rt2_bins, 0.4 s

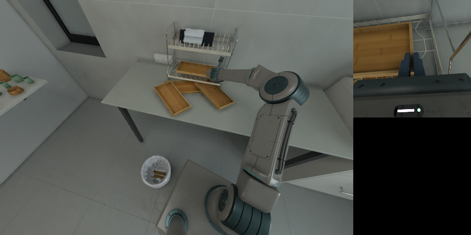R 782 311 891, 80 20 -56, 23 -97 -2, 6. Base. Head 29 55. Camera -13 185 1414, 50 28 -82, 48 -88 0

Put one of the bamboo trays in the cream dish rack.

0 138 130 117 128 128 128 255 128 128 128 128 128
